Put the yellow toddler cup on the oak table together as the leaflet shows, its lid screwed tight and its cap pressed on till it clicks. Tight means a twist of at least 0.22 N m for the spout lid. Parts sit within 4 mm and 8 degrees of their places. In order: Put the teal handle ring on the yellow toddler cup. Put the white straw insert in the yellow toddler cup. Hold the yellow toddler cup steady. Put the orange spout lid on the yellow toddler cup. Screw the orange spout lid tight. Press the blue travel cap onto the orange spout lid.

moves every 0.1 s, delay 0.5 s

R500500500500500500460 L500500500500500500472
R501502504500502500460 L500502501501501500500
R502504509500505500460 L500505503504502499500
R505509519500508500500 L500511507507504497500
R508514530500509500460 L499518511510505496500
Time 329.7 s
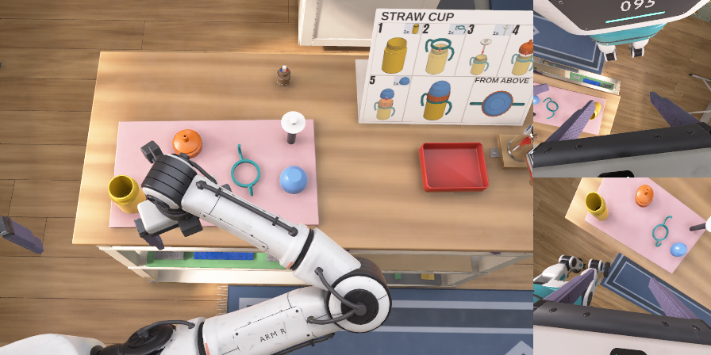C569 R466729312500600500593500538128e530676275 L388705293500600500407500462128e320652266

R510518538500507500460 L499524514512506496500
R511520542501504500460 L500527516512506496500
R511521544 L500528516512506496500
R512521544 L499528516512507496500
R512521545 L498528516512507496500
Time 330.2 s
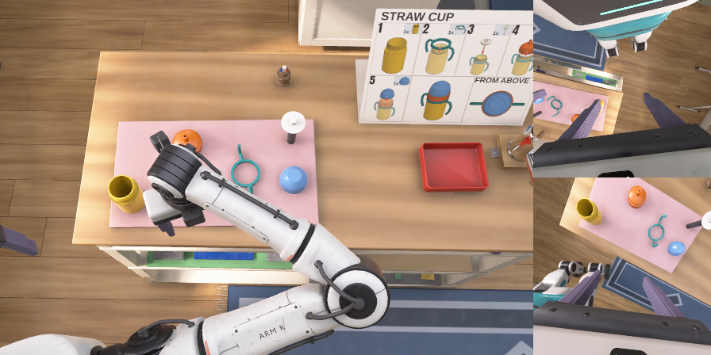C569 R468731318500600500596500529087e529676276 L388709295503600508406506466100e317653265

R511520545 L499528516512506496500e483516497
R511520545 L500528516512506496500e485517498
R511520545 L500527516512507496500e484520498
R511522544 L499527515512506496500
R510526542 L499526514512506496500
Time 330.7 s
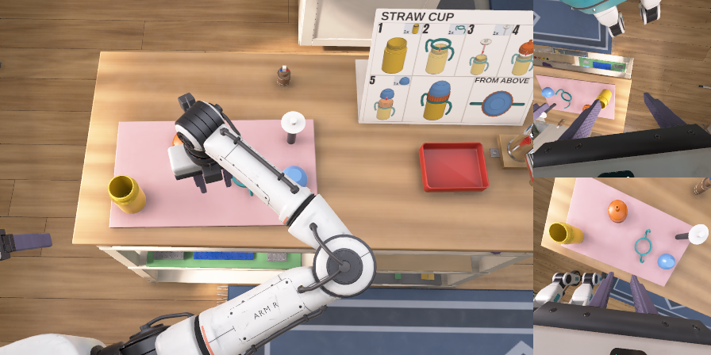C569 R474742339500600499597501524040e526679286 L388722303512595527404518479100e308661265

R508531537 L500523513511506496500
R507537530 L500520512511506496500
R504534520 L500515510510505497500
R501525510 L500510506508504497500
R500513504 L500505503
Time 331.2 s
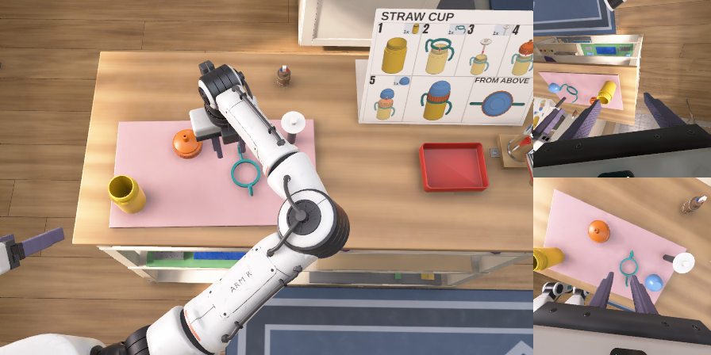C569 R481755365500600499597500524040e515670298 L388739313525584548404529498100e299672265

L500502501502501499500
L500500501
hold
R500500500500500500485
R500502500
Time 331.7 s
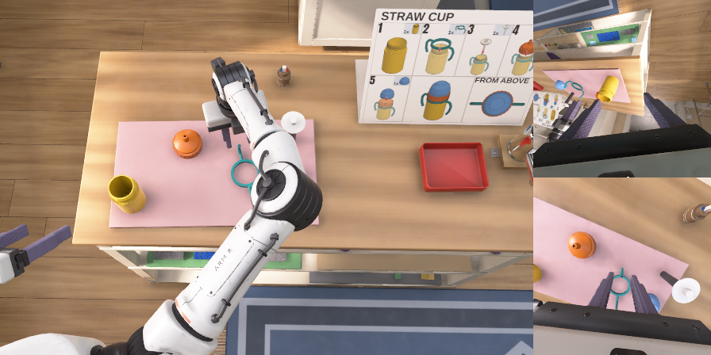C569 R484772376500600499597500524040e506675310 L388748318535573558407535513100e293684263

R499505500
R499510500
R499517500
R500520500
R500521501
R500517500
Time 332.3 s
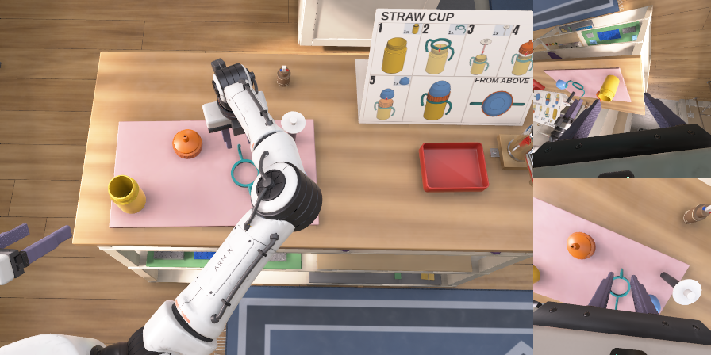C569 R484772376500600500597500524040e506675310 L388748318536572559407535514100e292686262

R500511500
R500505500
hold
hold
R501500500500500500475
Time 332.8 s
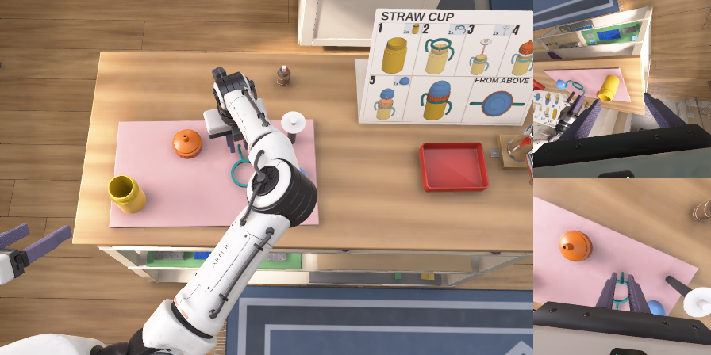C569 R484781376500600500597500524025e504678313 L388748318536572559407535514100e292685262

hold
hold
hold
hold
hold
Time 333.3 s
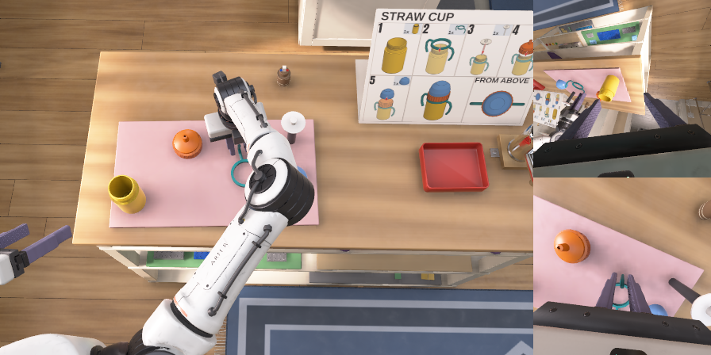C569 R484784376500600500597500524025e504680314 L388748318536572559407535514100e292685262

R500494500 L502499500501501499500
R500485500 L505499501503502498500
R500472499498503499500 L508498502506504497500
R499460499497507498500 L511497502507505496500
R497451497495511496500 L513497502508505495500
R494449493493515495500 L515496502508505495500
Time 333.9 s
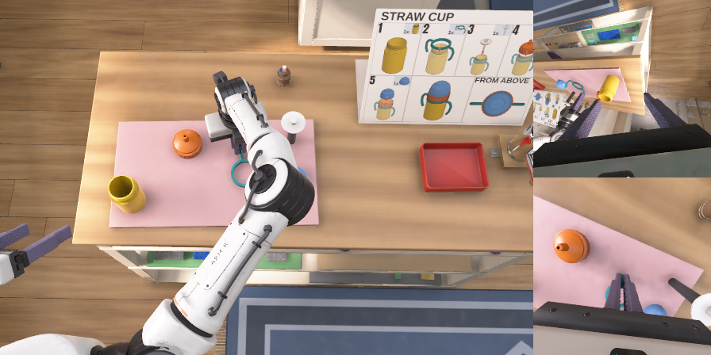C569 R484784376500600500597500524007e504680314 L388748318536572559407535514100e292685262

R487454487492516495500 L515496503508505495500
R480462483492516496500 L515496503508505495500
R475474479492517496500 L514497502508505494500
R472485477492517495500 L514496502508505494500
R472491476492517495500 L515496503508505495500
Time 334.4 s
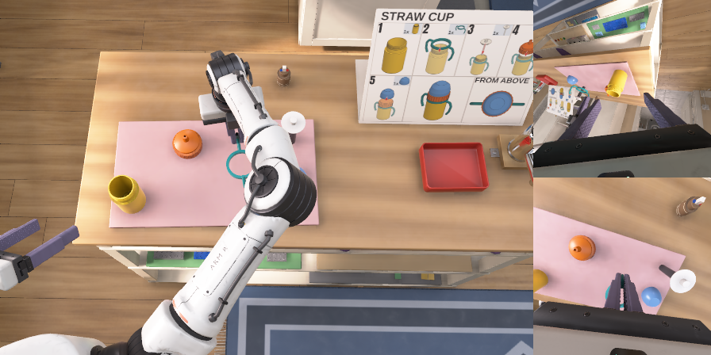C569 R484767375503600496599498515007e504673311 L393747319545563563411539524100e290691262

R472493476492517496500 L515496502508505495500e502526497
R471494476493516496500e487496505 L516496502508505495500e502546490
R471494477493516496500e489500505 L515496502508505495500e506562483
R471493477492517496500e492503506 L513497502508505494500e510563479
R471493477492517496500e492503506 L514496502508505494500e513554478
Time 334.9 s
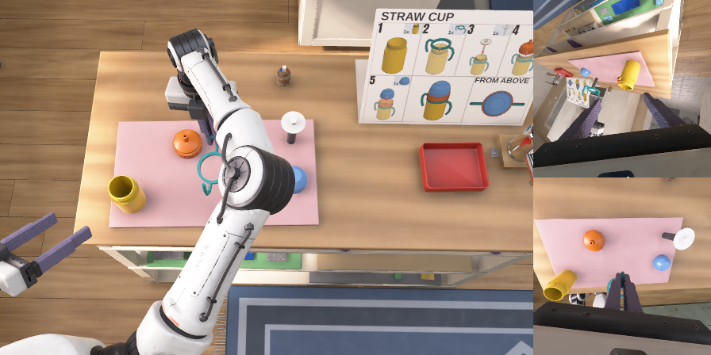C569 R471748365508597479597488481007e496663312 L402745320558547567419543540100e290702261

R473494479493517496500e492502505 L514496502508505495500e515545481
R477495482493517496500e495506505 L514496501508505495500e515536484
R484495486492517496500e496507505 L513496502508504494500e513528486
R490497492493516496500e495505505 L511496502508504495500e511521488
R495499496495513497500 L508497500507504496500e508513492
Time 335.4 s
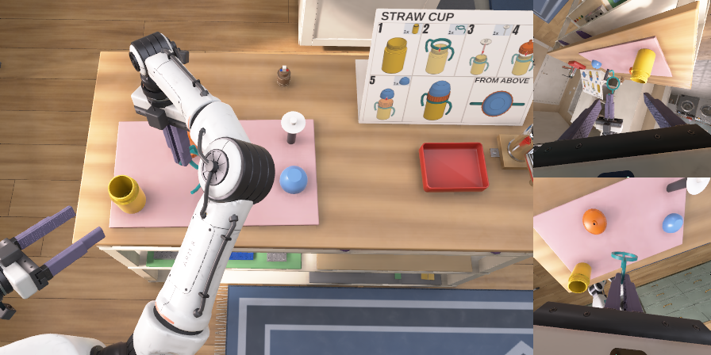C569 R455745352507593463585475454007e489661315 L410743321568531566428544554100e293727255

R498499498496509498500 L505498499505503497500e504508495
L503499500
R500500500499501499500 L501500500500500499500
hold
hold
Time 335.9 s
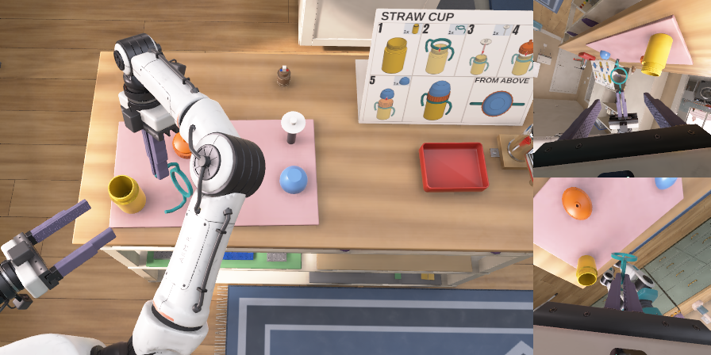C569 R445742345501587451567463436007e485663318 L417741322576517563436542565100e300745247

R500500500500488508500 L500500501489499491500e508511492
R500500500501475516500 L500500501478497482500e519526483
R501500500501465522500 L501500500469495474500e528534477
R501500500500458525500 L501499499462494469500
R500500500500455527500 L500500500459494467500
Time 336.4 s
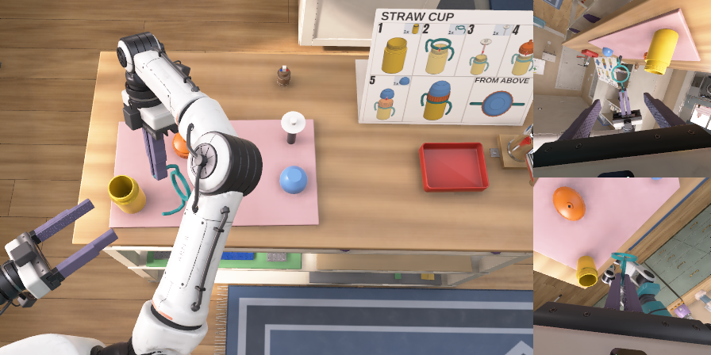C569 R445742344499585447560459432007e484664319 L418740322578511562439541568100e301747246

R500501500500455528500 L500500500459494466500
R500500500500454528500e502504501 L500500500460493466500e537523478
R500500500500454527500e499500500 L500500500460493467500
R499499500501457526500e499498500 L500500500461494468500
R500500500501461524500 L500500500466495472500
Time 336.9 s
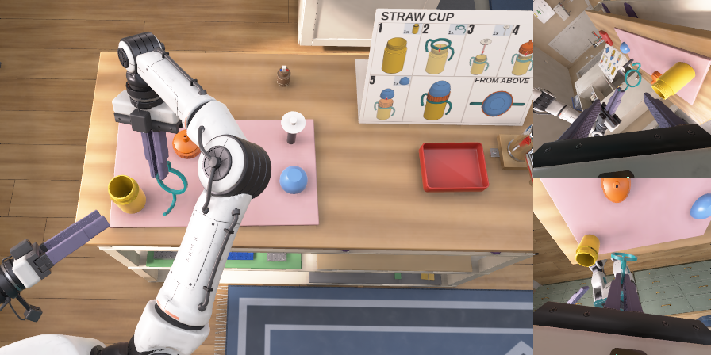C569 R445742344499585448595484471007e488668319 L419740322578512562459584535100e311759237

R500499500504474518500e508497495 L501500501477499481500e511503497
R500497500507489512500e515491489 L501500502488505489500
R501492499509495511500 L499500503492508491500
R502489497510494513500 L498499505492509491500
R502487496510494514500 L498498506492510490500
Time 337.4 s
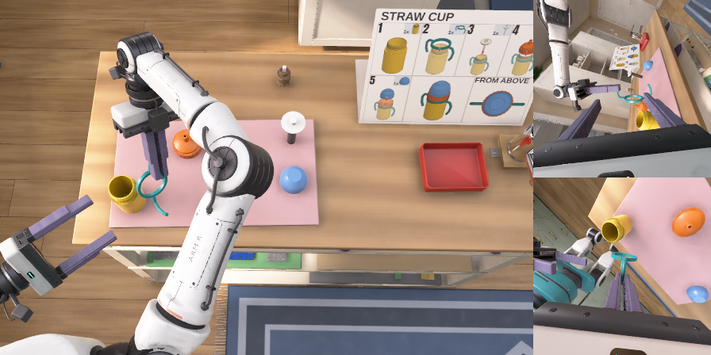C569 R445742344499585448573536558007e489670320 L418740322578512562524585453100e329770226

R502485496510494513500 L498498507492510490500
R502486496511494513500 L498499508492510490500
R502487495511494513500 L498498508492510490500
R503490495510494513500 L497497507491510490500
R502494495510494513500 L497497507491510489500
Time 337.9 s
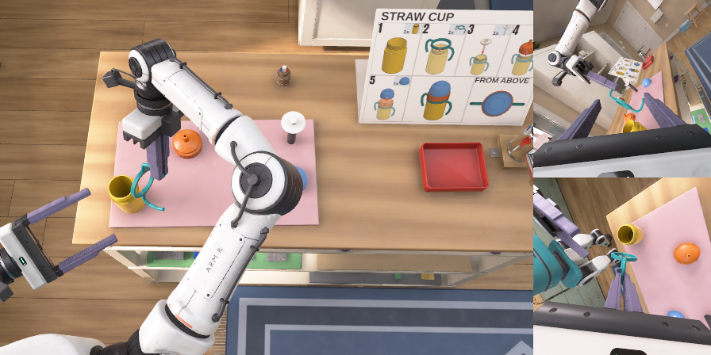C569 R445738343487591461547540578007e499668313 L418740324587508550534564431100e328769230

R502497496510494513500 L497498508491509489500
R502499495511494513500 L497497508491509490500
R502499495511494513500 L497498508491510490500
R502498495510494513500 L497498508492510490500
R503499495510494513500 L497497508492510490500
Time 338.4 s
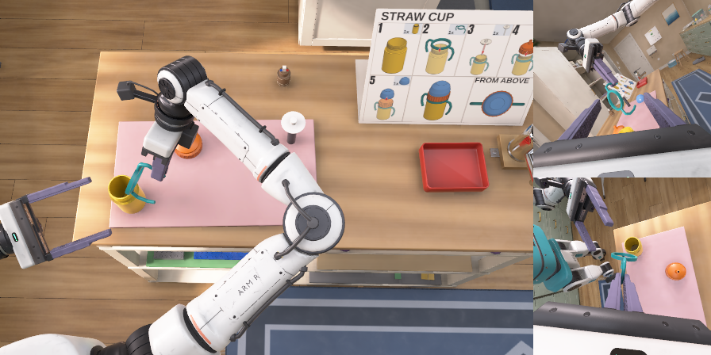C569 R447732341467592478529532590007e516675300 L417739328595497531530544415100e328765239

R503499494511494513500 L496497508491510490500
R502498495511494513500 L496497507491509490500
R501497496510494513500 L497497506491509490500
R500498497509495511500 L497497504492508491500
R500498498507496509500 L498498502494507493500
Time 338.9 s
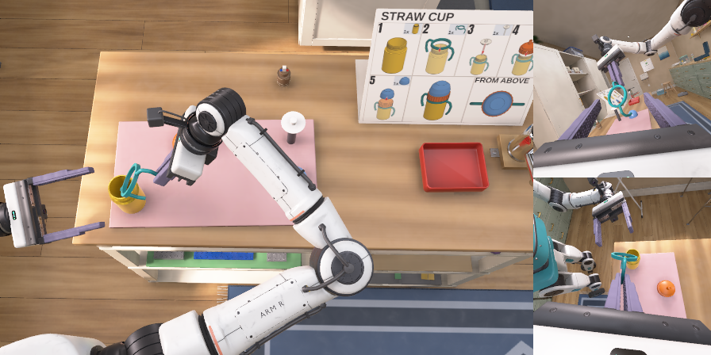C569 R447731338449586491513518597007e527693288 L415738332597483516520526406100e334762248

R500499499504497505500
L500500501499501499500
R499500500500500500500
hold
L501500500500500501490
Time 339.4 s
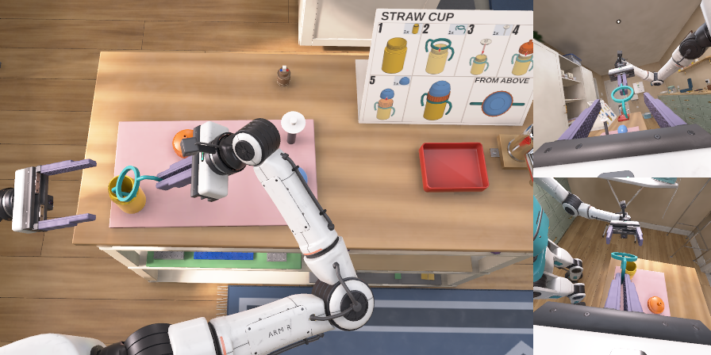C569 R448730336431572501501499600007e530713277 L413736335594466503506507400100e340755259

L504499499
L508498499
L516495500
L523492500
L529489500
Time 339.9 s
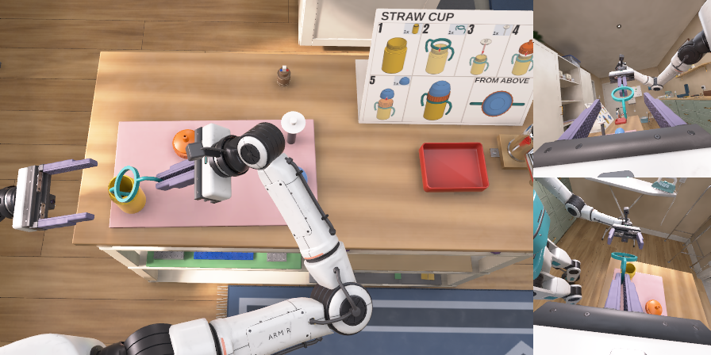C569 R448729336427569502498495600007e530716275 L413736335593463501503504400100e341753261

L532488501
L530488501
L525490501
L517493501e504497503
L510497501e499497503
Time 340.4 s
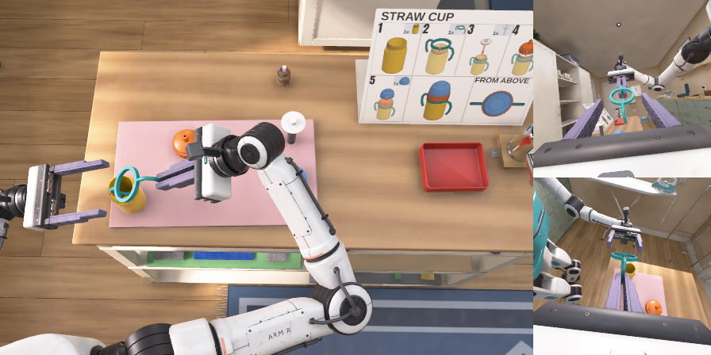C569 R448729336427569502498495600007e530716275 L421733335593464501502504400090e344753261

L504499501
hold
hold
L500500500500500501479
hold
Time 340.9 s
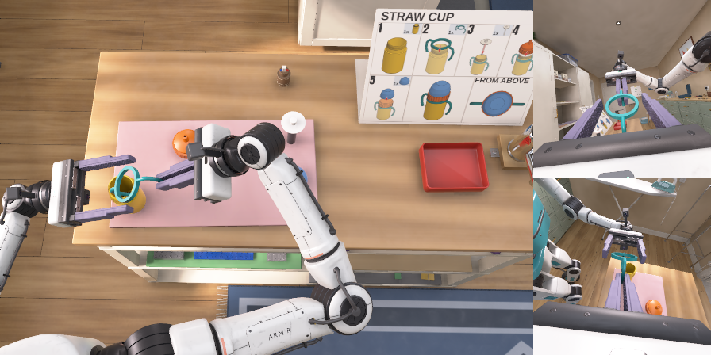C569 R448729336427569502498495600007e530716275 L434728335593464501502504400090e350751263

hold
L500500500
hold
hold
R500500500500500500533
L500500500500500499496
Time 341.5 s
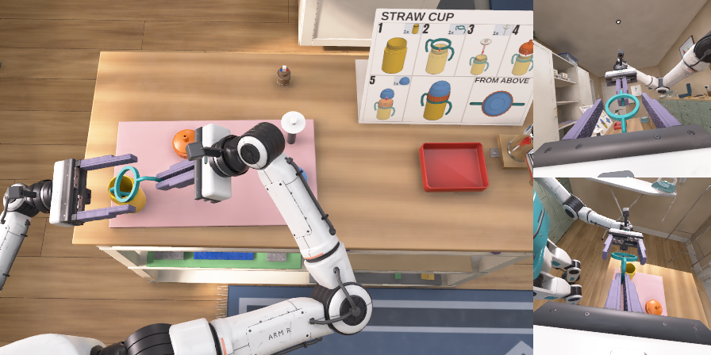C569 R448729336427569502498495600007e530716275 L436727335593465501502504400090e350751263

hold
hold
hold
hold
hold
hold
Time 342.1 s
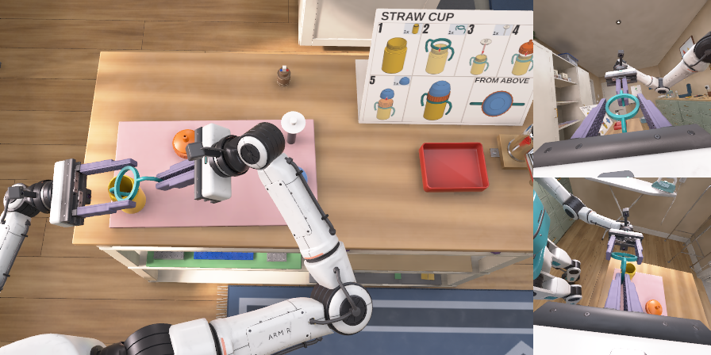C569 R448729336428569502498495600007e530716275 L436727335593464501502504400071e350751263

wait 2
R505496500 L495502500
R512490500 L490504500500500501500
R523485503501499499500 L491505500500499504500
R533483509501498496500 L495505500499499508500
R540491517502495491500 L497507502498499512500
R543502525503492486500 L496510505498498516500
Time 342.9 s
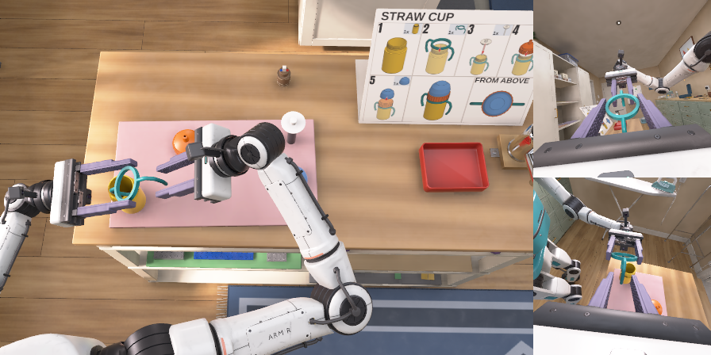C569 R448729336427569502498495600040e530716275 L436727335593464501502504400071e350751263

R542512532504491484500 L495513507498498519500
R542517535504491483500 L494515508498498519500
R542520536504491483500 L493516509497498518500
R542520537504491483500 L492517509497498518500
R542519537504491483500e485466522 L492516508498498519500
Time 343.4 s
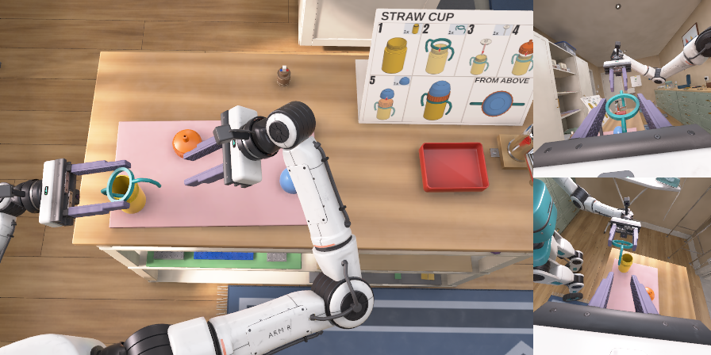C569 R463723339432573501494494600040e530712278 L432730336597475503503503400071e344751263

R543519538505491482500 L492516508498498518500
R543520538505490482500 L492515508498498514500
R542518538505490483500 L491514508499499510500
R540517535505491483500 L492512508499499506500
R536515532505492483500 L494509506
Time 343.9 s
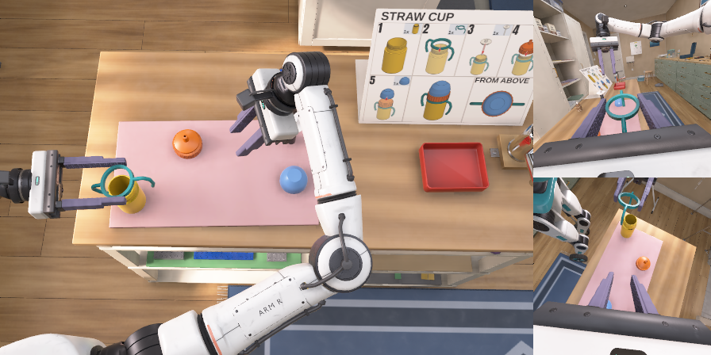C569 R488732360459591495473493596040e527691289 L428739341599513507507501400071e332744268

R527511524504493486500 L497506504500500500500
R517506515503495491500 L498503503
R509503508502498495500 L499501501
hold
L500500500
